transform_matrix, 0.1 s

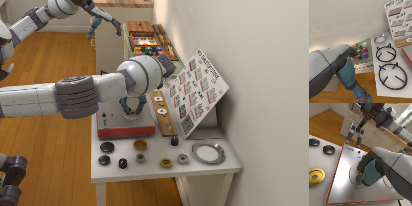R 743 -86 88, 1 1 -100, -95 31 -1, 19, tips 22 38 153, 34 78 155, 9 78 155. L 643 415 244, 1 0 -100, -94 -34 -1, 119, tips 22 29 142, 30 -145 144, 6 -145 145. Base. Camera 576 -1195 843, 19 82 -53, 98 -18 8
right matrix: -0.314 -0.949 0.008 0.743 -0.949 0.315 0.008 -0.086 -0.010 -0.005 -1.000 0.088; gripper: 0.019; thumb: 0.022 0.038 0.153; index: 0.034 0.078 0.155; middle: 0.009 0.078 0.155
left matrix: 0.338 -0.941 0.008 0.643 -0.941 -0.338 0.004 0.415 -0.002 -0.009 -1.000 0.244; gripper: 0.119; thumb: 0.022 0.029 0.142; index: 0.030 -0.145 0.144; middle: 0.006 -0.145 0.145
base: 0.000 0.000 0.000

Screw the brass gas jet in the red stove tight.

right matrix: 0.211 -0.978 0.001 0.743 -0.978 -0.211 -0.012 -0.084 0.012 0.001 -1.000 0.088; gripper: 0.013; thumb: 0.022 0.041 0.154; index: 0.034 0.074 0.155; middle: 0.009 0.074 0.155
left matrix: 0.338 -0.941 0.008 0.643 -0.941 -0.338 0.003 0.415 0.000 -0.009 -1.000 0.244; thumb: 0.022 0.030 0.142; middle: 0.006 -0.146 0.145
